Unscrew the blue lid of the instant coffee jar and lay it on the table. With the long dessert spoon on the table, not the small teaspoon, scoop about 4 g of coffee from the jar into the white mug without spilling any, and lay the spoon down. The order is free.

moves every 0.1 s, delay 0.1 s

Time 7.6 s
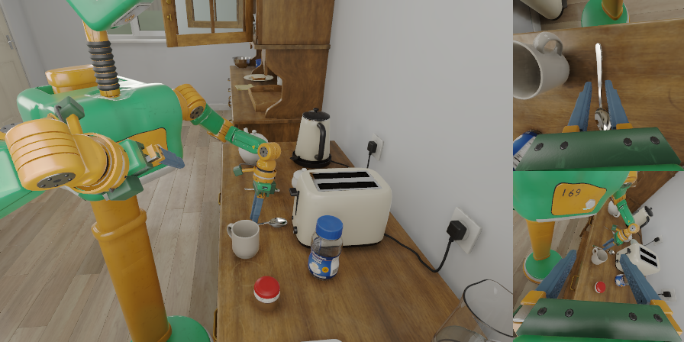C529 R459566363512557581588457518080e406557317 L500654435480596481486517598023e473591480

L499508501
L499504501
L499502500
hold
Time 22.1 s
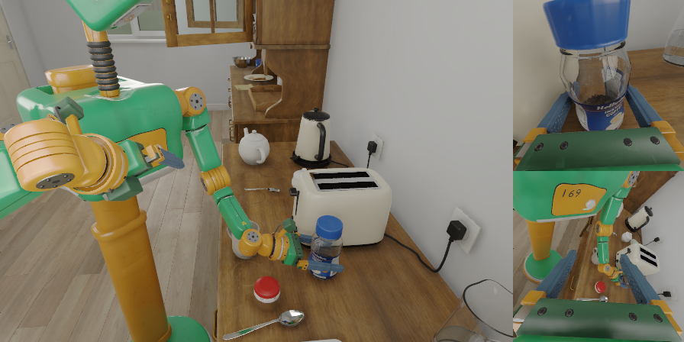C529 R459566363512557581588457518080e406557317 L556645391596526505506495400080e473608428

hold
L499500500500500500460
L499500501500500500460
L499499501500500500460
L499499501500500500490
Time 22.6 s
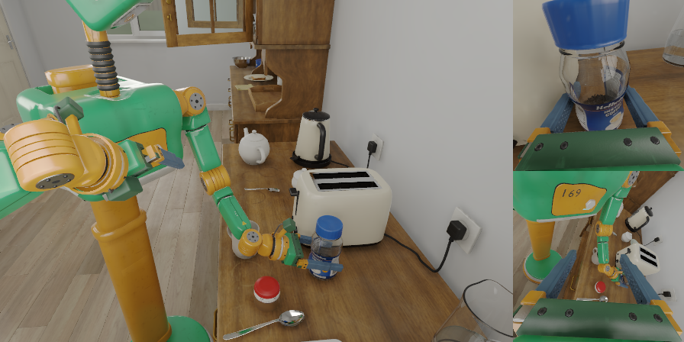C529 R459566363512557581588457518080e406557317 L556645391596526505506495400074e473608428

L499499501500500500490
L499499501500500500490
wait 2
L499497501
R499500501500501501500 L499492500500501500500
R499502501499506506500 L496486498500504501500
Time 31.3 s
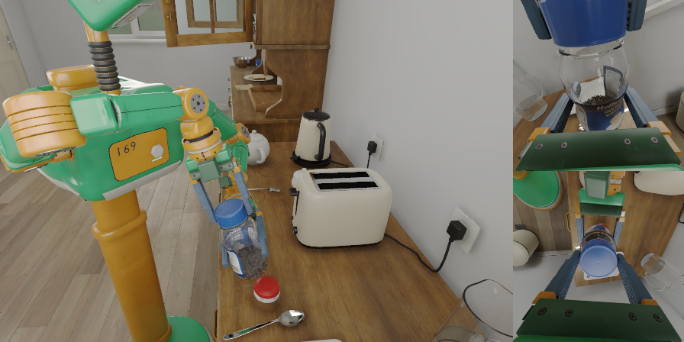C529 R489596371528596495595473516065e435533338 L495614360511517402404526494073e486593469

R497500498484453504500
R497500498483452504500
R497501497483452504500
R497501497483453504500
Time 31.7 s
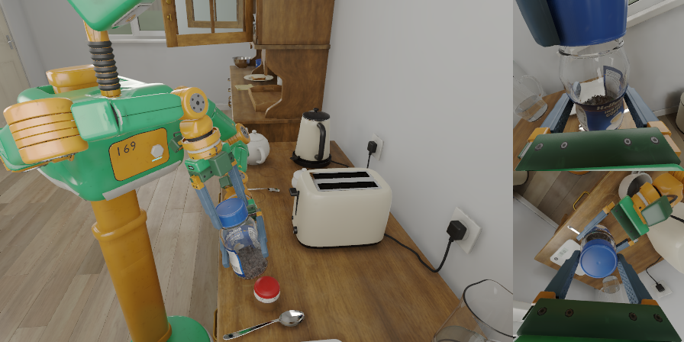C529 R489596371529596495557487581065e435535338 L495614360511516402404526494073e486594469

R498500497483454504500
R498500497483453504500
R498500498484454503500
R497499500487460502500e500498501
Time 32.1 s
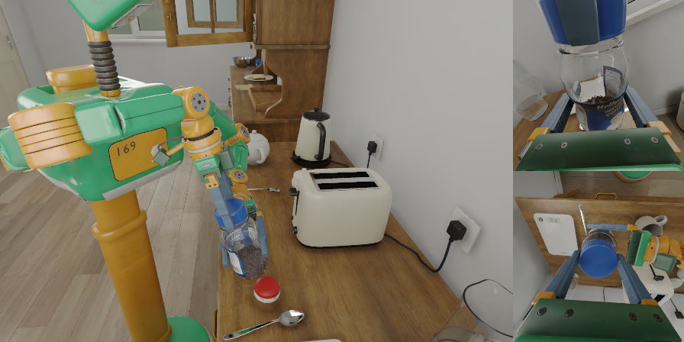C529 R489596371527596494489510599065e436537338 L495614360511517402404527494073e486593469

R497497500490469502500
R497496500494480502500
R497495500498491501500
R497496500
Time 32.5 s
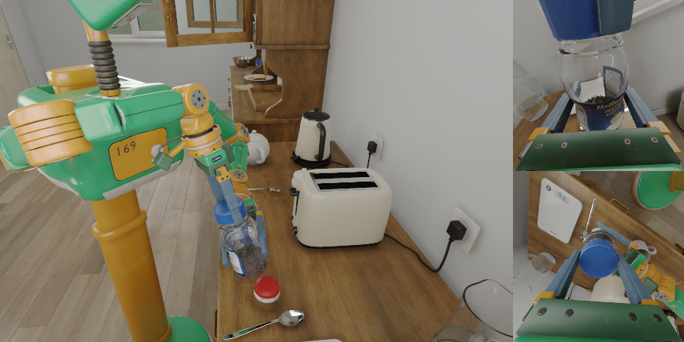C529 R489595371527596493451520585065e436536338 L495614360511517402404527494073e486593469

R497498500500499499500
hold
hold
hold
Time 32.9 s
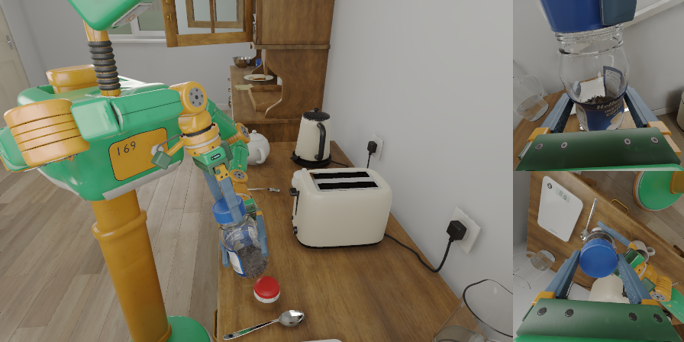C529 R488594371528596493449521583065e436536338 L495614360511517402404527494073e486593469

R497494501
R494487501500501500500 L500499500500499500500
R488482500501504501500 L506497500500498500500
R481481499502507502500 L515496500500497500500
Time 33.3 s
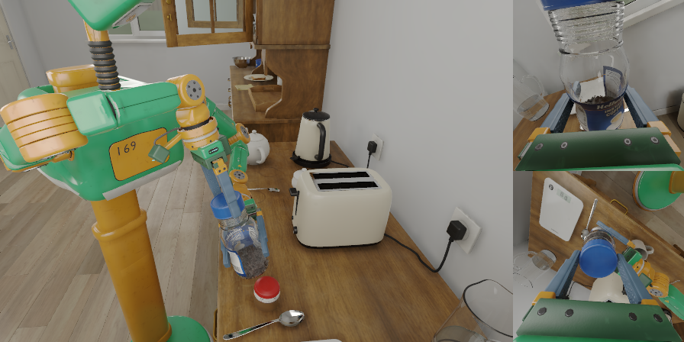C529 R487590371527596493450520584065e435534338 L496614360512517402404526493073e486593469

R475489498504514503500 L529495498500496499500
R472501497506520505500 L543493497500494499500
R476515497507523506500 L551491497500492500500
R483526499507525507500 L554490498500491500500
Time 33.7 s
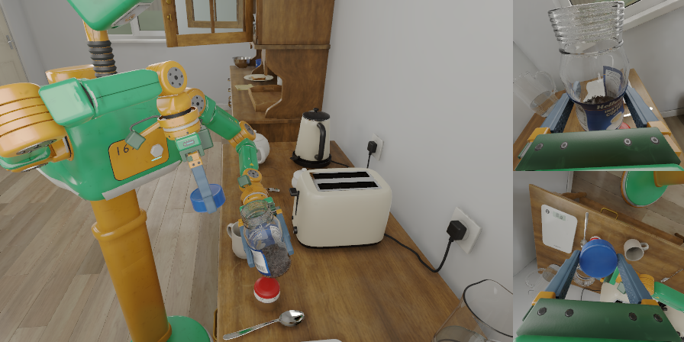C529 R477587370522597494471512595065e430531335 L511612359518517403405527487073e490591467

R491535503506525507500 L554491498500491499500
R499542507505523506500e514516504 L551491498500491499500
R506547509504521505500e519520509 L546491499500492499500
R511548509504520504500 L541492500500493499500
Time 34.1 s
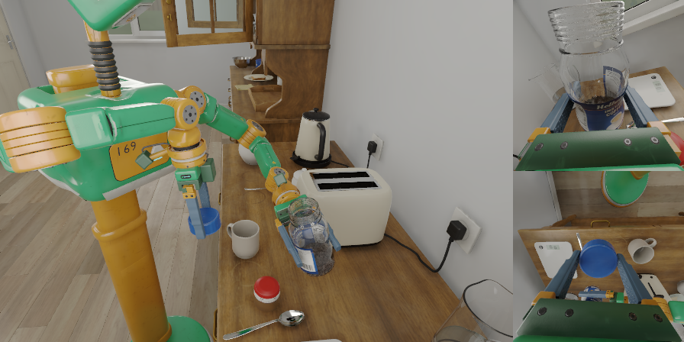C529 R475604371510599497507503600065e434537335 L535608357530517406407527475073e497588461

R514548510503518503500 L536492499500493500500
R516548510502515503500 L531493499500494500500
R517546510502513503500 L527494500500495499500
R517542509502512502500 L523495500500496500500
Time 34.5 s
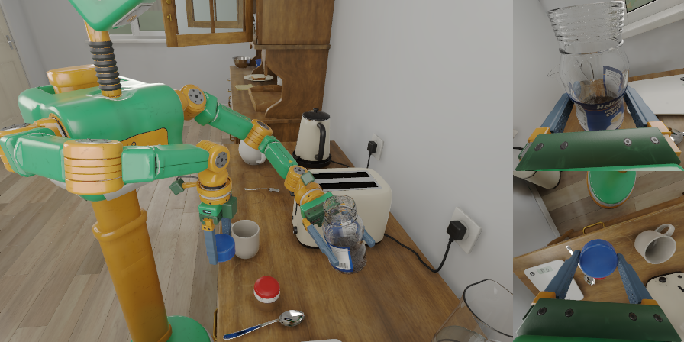C529 R483626376502600499532501595065e444549342 L551606355537516409409527468073e502585455

R513531507501509500500 L516495500500497500500
R507519504500505499500 L509496500
R502509502500502499500 L503497500
L499498500500499500500
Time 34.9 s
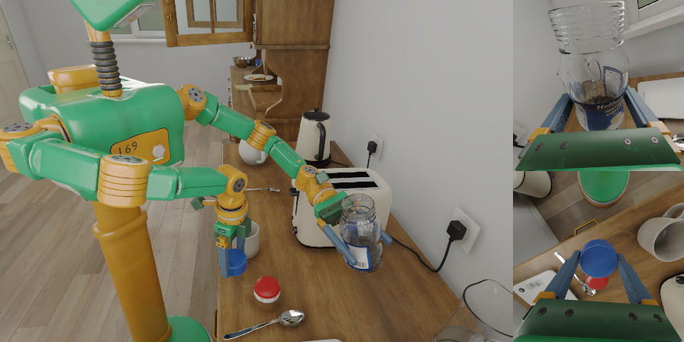C529 R488638378500600500543500590065e448560350 L558605355540516410410527465073e504584451

R498500500500500500500
hold
hold
R498499500
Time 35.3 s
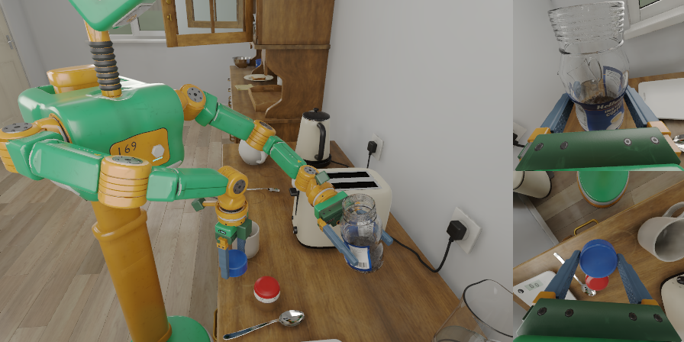C529 R488639378500600500543500590065e448561350 L558605355541516410411526464073e504584450

hold
L497497500
L496497500
hold
hold
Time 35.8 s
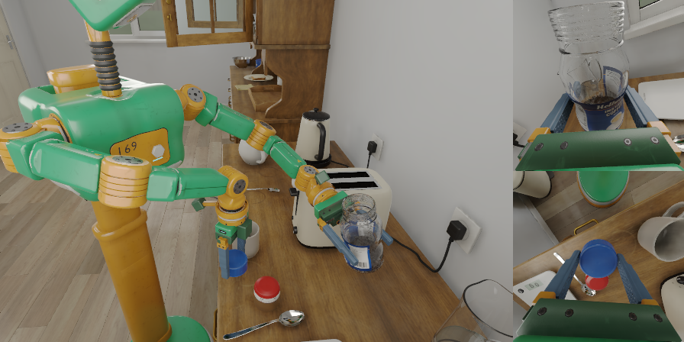C529 R488639378500600500543500590065e448561350 L558605355541516410411526464073e504584450

hold
R499505501
R499512501
R500521501
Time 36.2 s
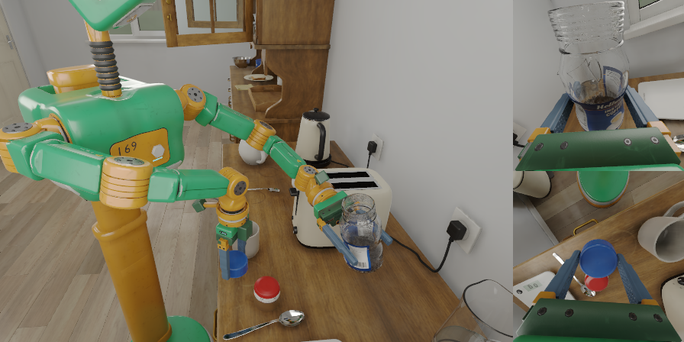C529 R489640379500600500543500590065e449562351 L558605355541516410411526464073e504584450

R500529501
R499532501
R498531501
R498524500
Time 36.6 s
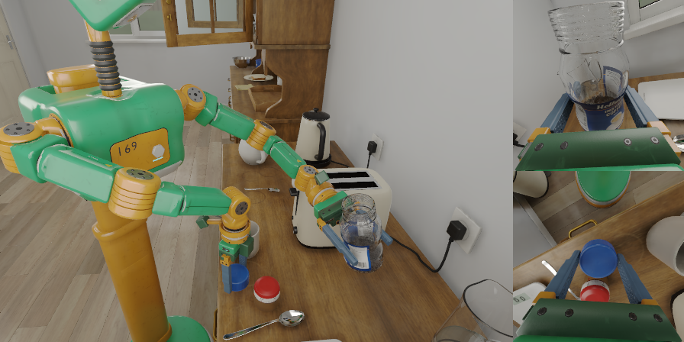C529 R490653379500600500543500590065e449570356 L558605355541517410411526464073e504583450

R498517500
R497511499500501500500
R497505499
R497505499
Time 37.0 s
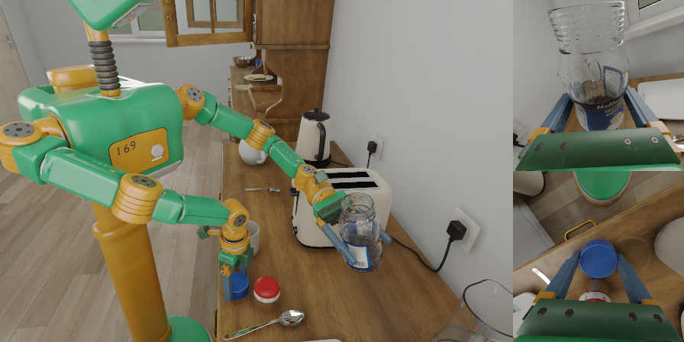C529 R490659379501600500543499590065e448576359 L557604355541516410411527464073e504583450

hold
hold
hold
R497504499500500502515 L500499500
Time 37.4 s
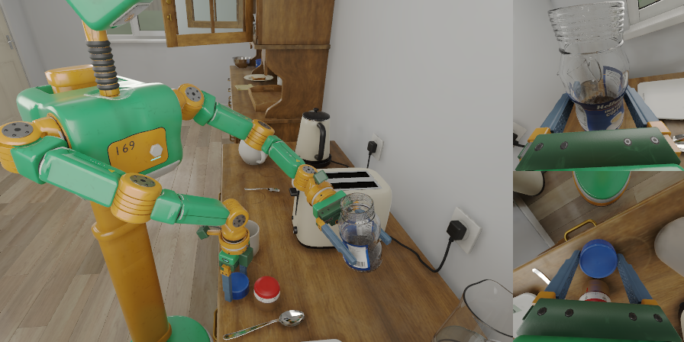C529 R490659379501600500543499590065e448576360 L557604355541516410411527464073e504584450

R497502499
R496501497499500501500
R496500497
R497494498
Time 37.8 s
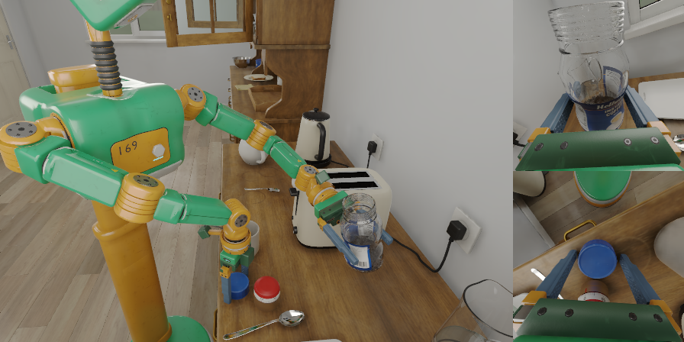C529 R490660380500600500543500590079e448576360 L558605355541516410411526464073e504584450

R497486499
R498473500e501487488
R498464500500501499500
R499464496501507497500
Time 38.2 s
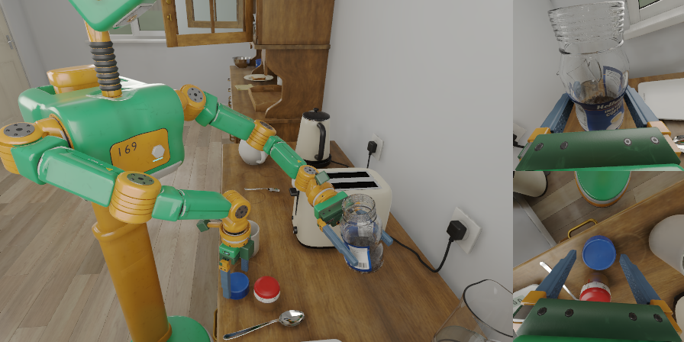C529 R490652379500600500544500590080e448572356 L558605355541517410411526464073e504584450

R501469489503515494500
R503480478506528490500
R505490469509539486500
R505495467513545484500
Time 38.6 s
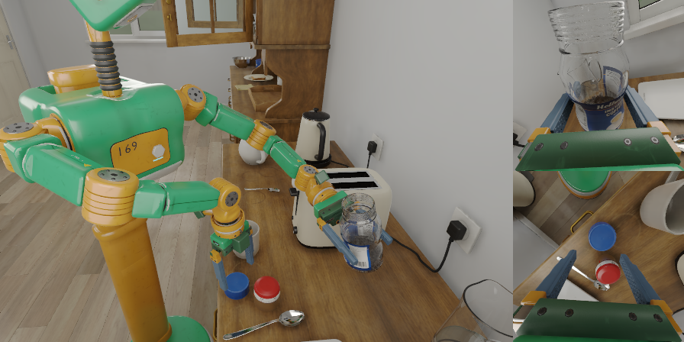C529 R491641372513599505569487571080e445564344 L558605355541516410411526464073e504584450

R504498468517546484500
R503500472521546485500
R502501475524545486500
R501502478527543487500
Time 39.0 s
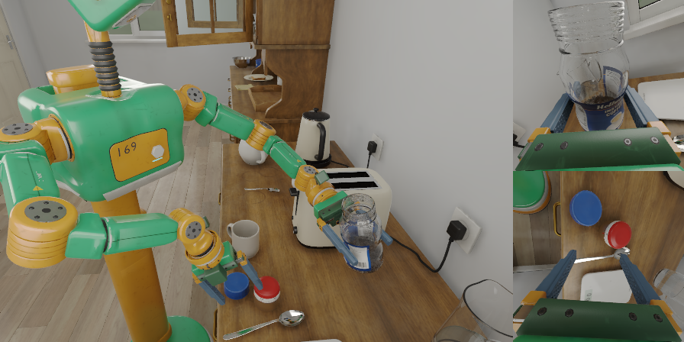C529 R494640359543589514590457503080e429566327 L558605355541516410411526464073e504584451

R500503480530541488500
R499505483533538488500
R498506486535536489500
R497506490537532490500
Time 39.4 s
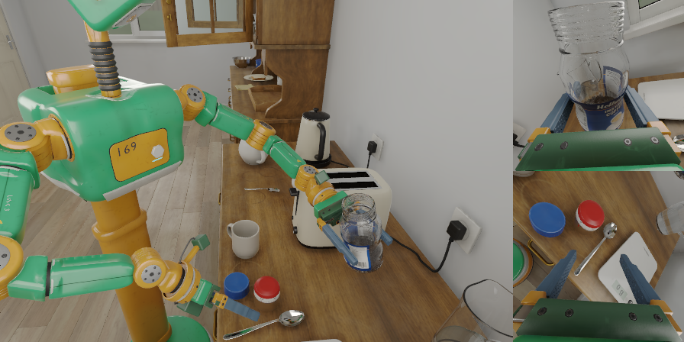C529 R495642351568571520562460432080e410578322 L558605355541516410411526464073e504584451

R496507494536527491500
R496506496527520493500
R497503499518513495500
R499501501509506497500
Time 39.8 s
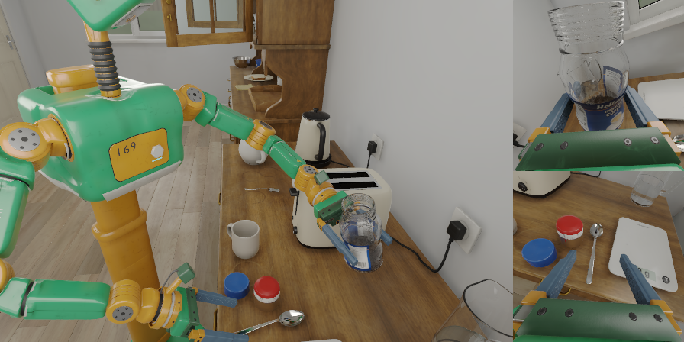C529 R494644348583552522528496404080e399589327 L558605355541516410411526464073e504584451

R499500501
hold
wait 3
R498499502
hold
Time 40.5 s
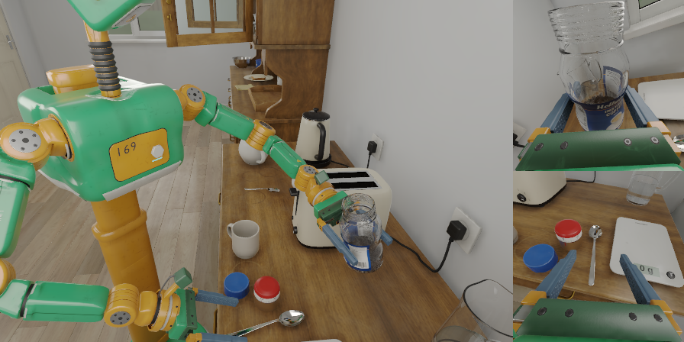C529 R494644348584549522525500403080e398591328 L558605355541516410411526464073e504584450

hold
hold
R498500501500500500460
R498500501500500500460
R498499501500500500463
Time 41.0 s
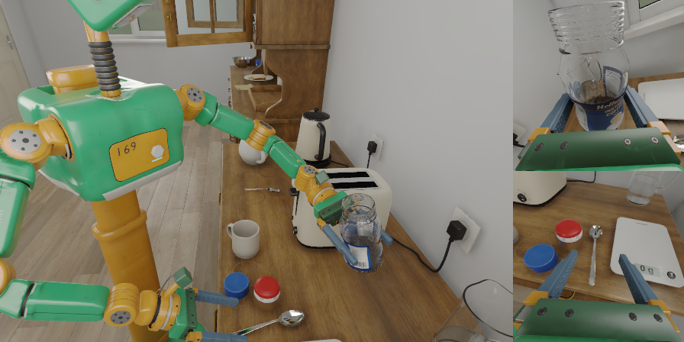C529 R494644349584549522525500403065e397591328 L558605355541516410411526464073e504584450

hold
hold
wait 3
R499501502
R501505503
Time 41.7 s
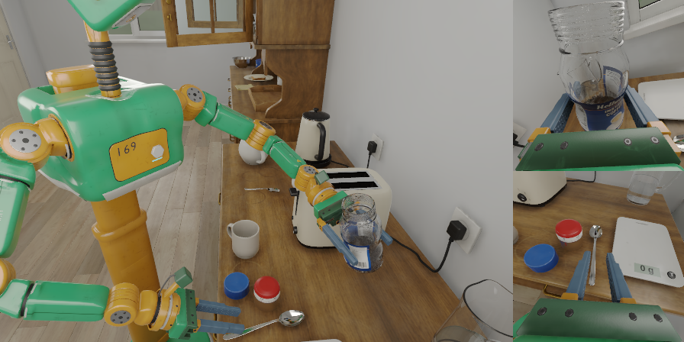C529 R494644349584549522525500403028e397591328 L558605355541516410411526464073e504584450

R504510505
R507516507
R507519507500499500500
R506518506
